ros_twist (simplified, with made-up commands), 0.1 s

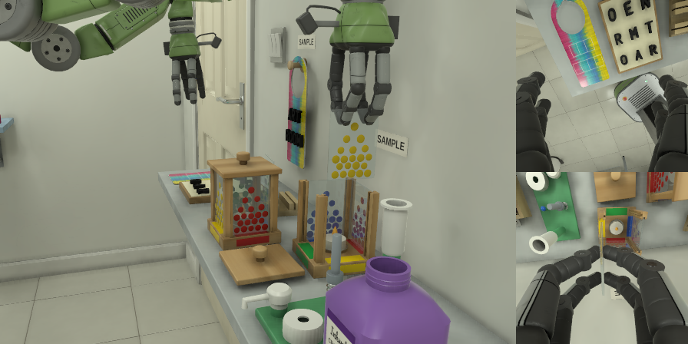R 493 -573 245, 0 0 -100, 50 86 0, 0, tips 18 -7 146, 18 6 146, -18 7 146, -18 -6 146. L 617 -1 219, 6 -8 -99, -71 -70 1, 126, tips 18 74 147, 18 -74 147, -18 -74 147, -18 74 147. Camera -69 -959 333, 67 70 -25, 72 -69 1

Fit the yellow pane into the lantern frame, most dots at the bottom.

right_twist: {linear: {x: -0.006, y: 0.002, z: -0.026}, angular: {x: 0.00, y: 0.00, z: 0.00}}
right_gripper: {position: 0.000}
right_thumb: {thumb_x: 0.000, thumb_y: 0.000, thumb_z: 0.000}
right_index: {index_x: 0.000, index_y: 0.000, index_z: 0.000}
right_middle: {middle_x: 0.000, middle_y: 0.000, middle_z: 0.000}
right_ring: {ring_x: 0.000, ring_y: 0.000, ring_z: 0.000}
left_twist: {linear: {x: 0.000, y: 0.000, z: 0.000}, angular: {x: 0.00, y: 0.00, z: 0.00}}
left_gripper: {position: 0.126}
left_thumb: {thumb_x: 0.000, thumb_y: 0.000, thumb_z: 0.000}
left_index: {index_x: 0.000, index_y: 0.000, index_z: 0.000}
left_middle: {middle_x: 0.000, middle_y: 0.000, middle_z: 0.000}
left_ring: {ring_x: 0.000, ring_y: 0.000, ring_z: 0.000}
